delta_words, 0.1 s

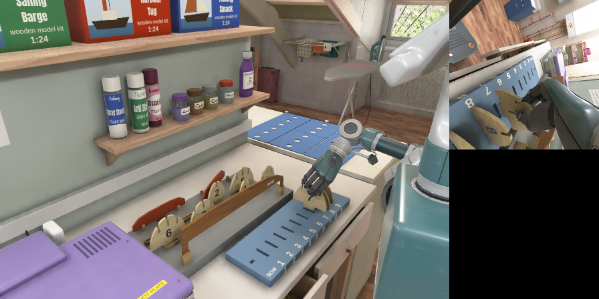R 289 581 926, -43 88 21, -42 1 -91, 0, tips 16 40 124, 20 58 126, 4 54 125, -12 50 121, -28 60 110. Base. Camera 686, 0 42 91, 100 0 0

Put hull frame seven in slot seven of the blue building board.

R down 2 tipaway 1 ccw 1 close 1t501521491i500488496m500494497r500498499l500500500 B500500500
